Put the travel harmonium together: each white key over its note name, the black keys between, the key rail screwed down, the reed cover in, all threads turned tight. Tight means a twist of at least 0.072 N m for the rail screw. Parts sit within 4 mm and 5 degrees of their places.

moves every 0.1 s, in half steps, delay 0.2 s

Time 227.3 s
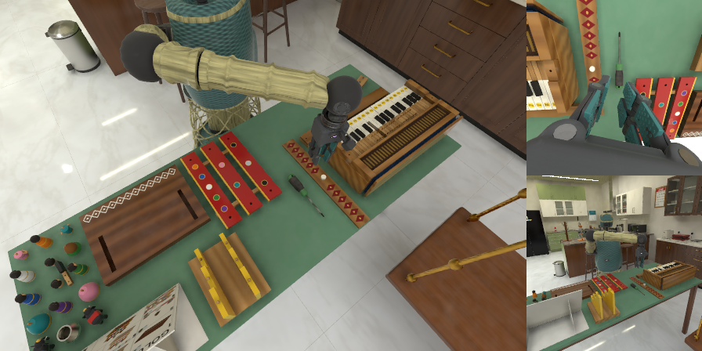C561 R540663360496600498405495468031e428601390

R398514464502494501500
R394514462502494501500
R396514463500494500500
R398514464500496500500
R398514466502496501500
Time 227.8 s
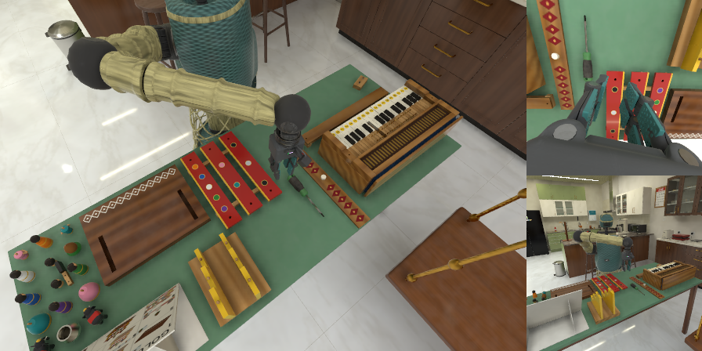C561 R512667350496600498407496462032e401600383

R398514466502494501500
R398514464500494500500
R398514464500494500500
R398514464502494501500
R398512464502494501500e416522507
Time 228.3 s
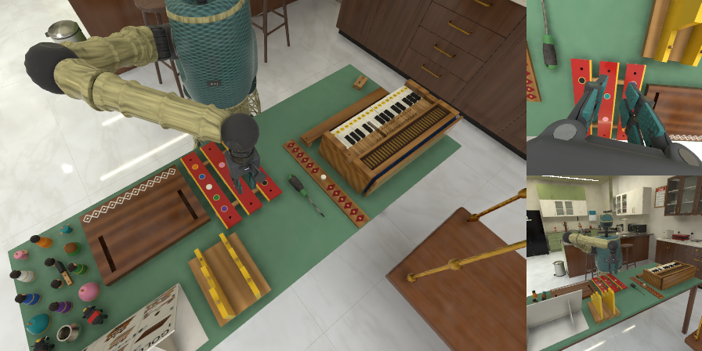C561 R484671340497600498410496458032e375603382

R398512466500494500500e417522509
R398512466500496500500e420520513
R398514464500496500500
R398516464500494500500
R398514464500494500500
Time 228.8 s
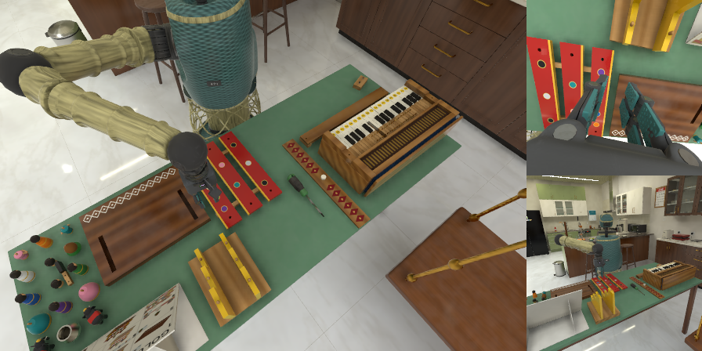C561 R455674330498600498412497453032e351608384

R398512464502494501500
R400512464502494501500
R400514465500494500500
R398514466e440526522
R398514466499496502500e445528522
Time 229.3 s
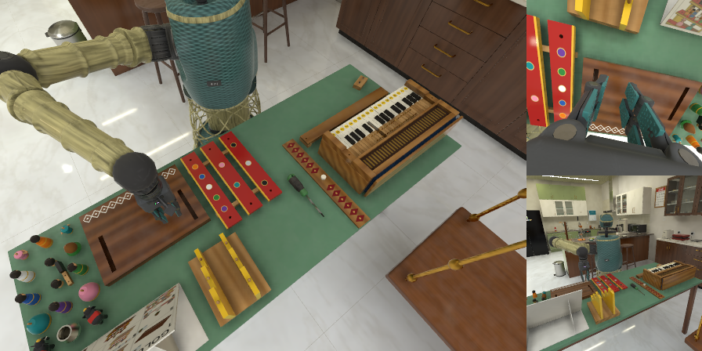C561 R427678319499600499415498448032e332614390

R398514464500494500500
R398512464500494500500
R398512464500494500500
R400514464500494500500
R400514464499494502500
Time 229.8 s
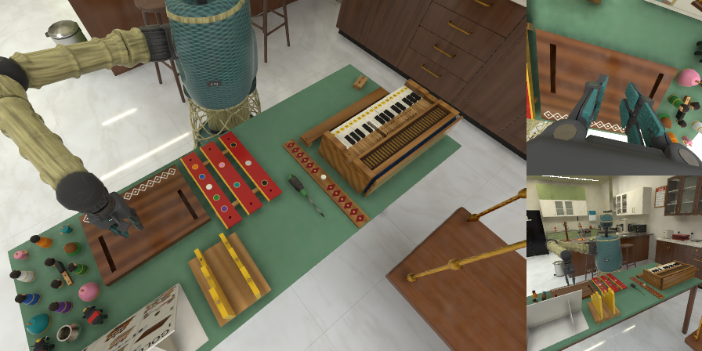C561 R398682309499600499418499443032e317621396

R398514464499494502500
R400512464500494500500
R398514464500496500500e474526512
R398514464500496500500
R398514466500494500500
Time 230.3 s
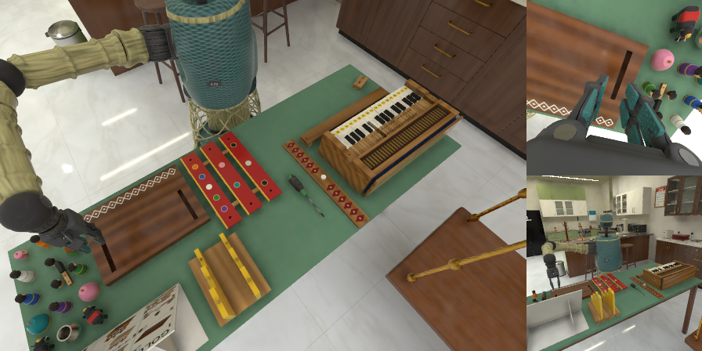C561 R370686299500600500421500439032e307626401

R401512467499494502500
R408510467499496502500
R417510471499496502500
R438508479
R459504484499498502500
